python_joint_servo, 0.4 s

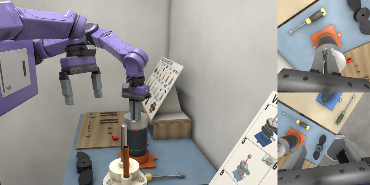R joints 123 46 77 121 -37 -113 -31, 414 -147 335, 13 -11 -98, -63 -77 0, 94. L joints 110 9 61 72 92 87 -90, 561 20 214, 0 0 -100, -88 48 0, 10. Torso joints 745. Base. Camera 598 -827 535, -3 97 -26, 100 3 0
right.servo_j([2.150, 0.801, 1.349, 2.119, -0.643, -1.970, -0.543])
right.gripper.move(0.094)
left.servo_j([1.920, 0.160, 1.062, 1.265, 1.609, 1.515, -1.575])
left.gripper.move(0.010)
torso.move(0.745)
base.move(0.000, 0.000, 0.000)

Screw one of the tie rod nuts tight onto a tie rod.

right.servo_j([2.151, 0.801, 1.349, 2.120, -0.644, -1.969, -0.543])
left.servo_j([1.922, 0.161, 1.061, 1.269, 1.609, 1.515, -1.575])
left.gripper.move(0.025)
